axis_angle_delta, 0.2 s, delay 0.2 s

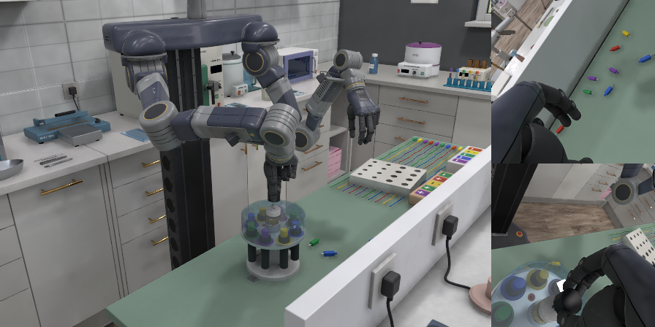R 538 -111 208, 0 -1 -100, -74 67 0, 22, tips 15 29 124, 23 65 125, 6 66 125, -10 43 56, -22 42 51. L 462 281 247, 0 0 -100, -94 34 0, 46, tips 15 -16 125, 24 -77 126, 6 -77 126, -10 -40 66, -21 -39 60. Base. Camera 1278 -729 677, -75 54 -38, 59 80 -2

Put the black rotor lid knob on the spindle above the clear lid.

right position: 0.0 -0.4 -1.6; gripper: 0.7; thumb: 0.2 2.5 -0.9; index: -0.2 -1.4 -0.5; middle: 0.0 -1.4 -0.6; ring: 0.0 -0.1 0.0; little: 0.1 0.0 0.0
left position: 0.0 0.0 0.0; rotation: 1.00 -0.04 0.02 0.1; gripper: 4.7; thumb: 0.0 0.0 0.0; index: 0.0 0.1 0.0; middle: 0.0 0.0 0.0; ring: 0.0 0.0 -0.1; little: 0.0 0.0 0.0
base: 0.0 0.0 0.0
